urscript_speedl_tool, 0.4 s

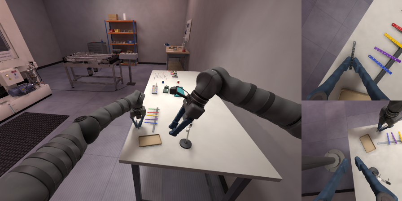R 98 371 382, -42 91 4, 10 0 99, 22. L -91 587 651, -5 98 17, 96 0 29, 5. Camera 601, 0 51 86, 100 0 0

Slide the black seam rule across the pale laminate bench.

speedl(in_tool([0.000, 0.000, 0.000, 0.00, 0.00, 0.00]), a=5) # right
rq_move(211) # right
speedl(in_tool([0.000, 0.000, -0.002, 0.00, 0.00, 0.00]), a=5) # left
rq_move(244) # left
